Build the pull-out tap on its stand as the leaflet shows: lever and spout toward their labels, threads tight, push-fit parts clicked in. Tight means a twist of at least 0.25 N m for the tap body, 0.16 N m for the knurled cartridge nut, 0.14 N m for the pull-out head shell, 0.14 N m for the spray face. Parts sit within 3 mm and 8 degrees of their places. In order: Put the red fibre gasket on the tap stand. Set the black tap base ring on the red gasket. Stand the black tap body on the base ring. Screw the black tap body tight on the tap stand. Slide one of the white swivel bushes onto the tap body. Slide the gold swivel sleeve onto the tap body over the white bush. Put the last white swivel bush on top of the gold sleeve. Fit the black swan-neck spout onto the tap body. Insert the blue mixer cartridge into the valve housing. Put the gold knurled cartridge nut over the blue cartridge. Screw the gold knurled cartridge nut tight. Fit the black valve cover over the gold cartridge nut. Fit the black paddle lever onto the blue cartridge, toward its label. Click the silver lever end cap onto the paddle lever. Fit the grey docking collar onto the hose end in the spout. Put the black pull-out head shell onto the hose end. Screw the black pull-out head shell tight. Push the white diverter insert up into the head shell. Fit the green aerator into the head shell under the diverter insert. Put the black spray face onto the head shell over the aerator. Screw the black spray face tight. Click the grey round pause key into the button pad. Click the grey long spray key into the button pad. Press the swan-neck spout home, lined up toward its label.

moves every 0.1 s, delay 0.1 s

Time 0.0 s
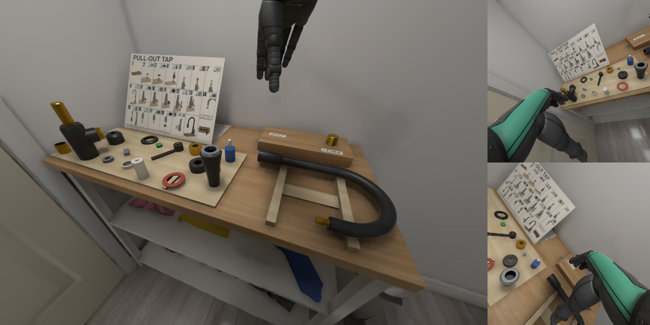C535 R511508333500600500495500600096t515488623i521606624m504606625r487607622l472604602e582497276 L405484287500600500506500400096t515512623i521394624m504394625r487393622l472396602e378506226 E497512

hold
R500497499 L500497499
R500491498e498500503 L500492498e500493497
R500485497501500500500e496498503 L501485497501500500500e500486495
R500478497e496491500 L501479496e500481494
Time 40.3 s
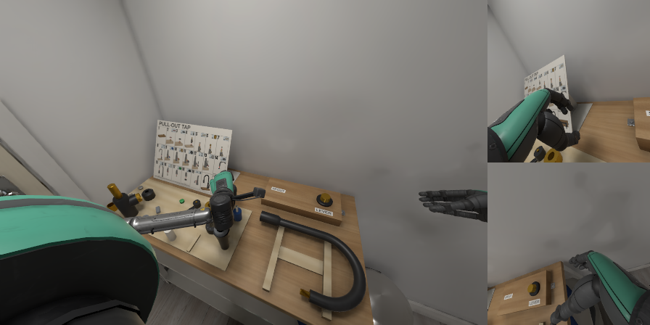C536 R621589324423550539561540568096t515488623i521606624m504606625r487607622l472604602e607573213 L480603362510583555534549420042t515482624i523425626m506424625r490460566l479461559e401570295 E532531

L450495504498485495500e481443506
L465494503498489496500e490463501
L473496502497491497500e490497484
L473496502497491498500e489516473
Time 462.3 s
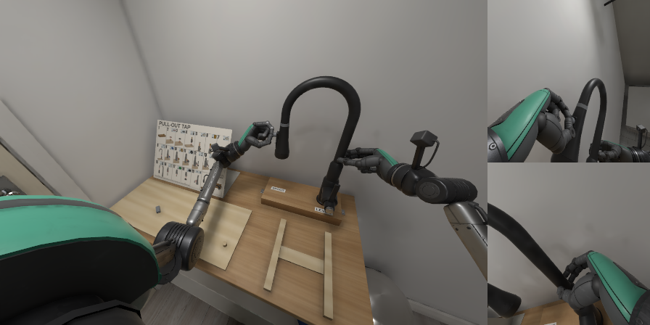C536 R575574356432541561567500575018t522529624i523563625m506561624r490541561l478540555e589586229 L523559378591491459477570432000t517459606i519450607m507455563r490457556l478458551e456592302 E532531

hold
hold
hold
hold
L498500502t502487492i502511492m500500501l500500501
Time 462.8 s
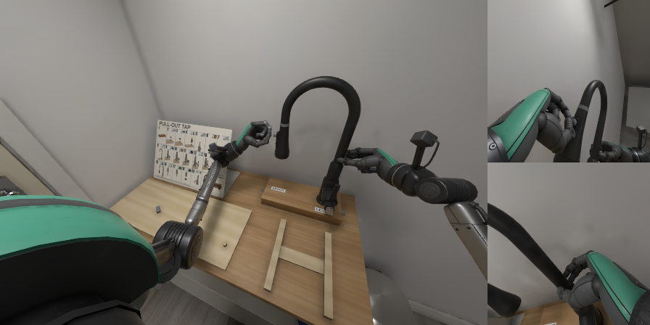C536 R575574356432541561567500575018t522529624i523563625m506561624r490541561l478540555e589586229 L521559379591490459477570432000t517459606i519450607m507455563r490457556l478458551e456592303 E532531

L497500502t501498497i501499497m500500502r500500503l500500503
Lt500511500i498486500m500501506r500503506l501502506
Lt499516502i498482501m500503509r500502505l501502507
Li498486502m500501508
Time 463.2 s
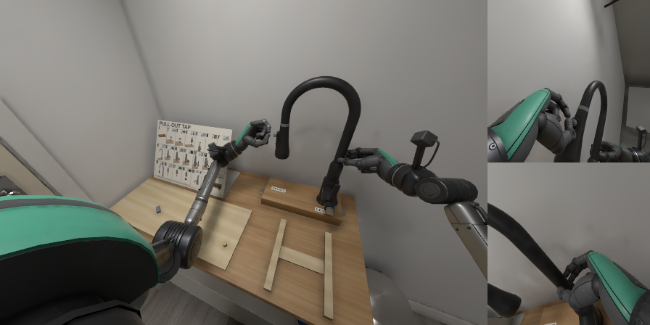C536 R575574356432541561567500575018t522529624i523563625m506561624r490541561l478540555e589586229 L521559379591490459477570432001t518465605i519441606m507456567r490459561l479460555e455592303 E532531

Lt500506500i499494501m500500505r500500502l500501503
Lr500500502
Lr500500502
L499501502i500501500r500500502
Lr500500502
L500501501
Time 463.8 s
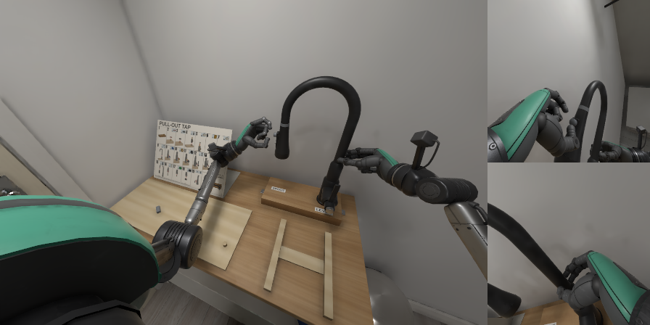C536 R575574356432541561567500575018t522529624i523563625m506561624r490541561l478540555e589586229 L521559379591490459477570432015t517474606i517432608m507457574r490460565l479461559e455592303 E532531

L502501500
L505501498
L506501498
L506501498
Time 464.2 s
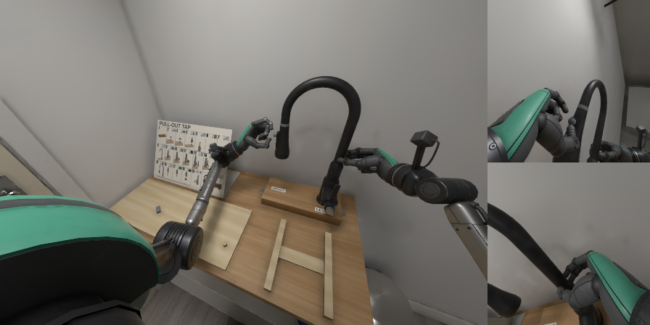C536 R575574356432541561567500575018t522529624i523563625m506561624r490541561l478540555e589586229 L523559378591491459477570432014t517474606i518433608m507457574r490460566l479461559e456593302 E532531

L506500498
L505500498
hold
L500501501
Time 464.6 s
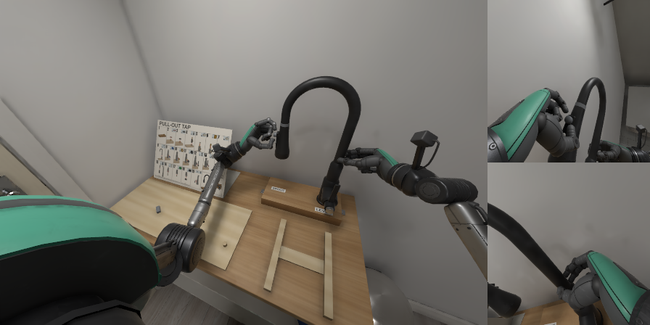C536 R575574356432541561567500575018t522529624i523563625m506561624r490541561l478540555e589586229 L525559377591490459477570432014t517474606i518433608m507457574r490460566l479461559e457593301 E532531

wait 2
Lt500495500i500505500
hold
Li500505500
Lt500498500i501505500
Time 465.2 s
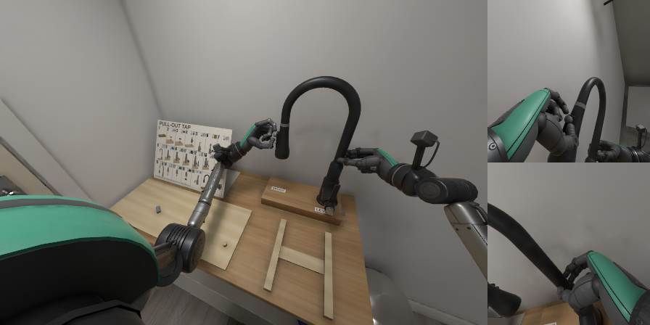C536 R575574356432541561567500575018t522529624i523563625m506561624r490541561l478540555e589586229 L525559377591490459477570432008t517470606i518437608m507457574r490460566l479461559e457593301 E532531

Li501505500
Lt500498500i500503500
Lt500497500i500500499
Lt500496500
Lt501500500i500502499
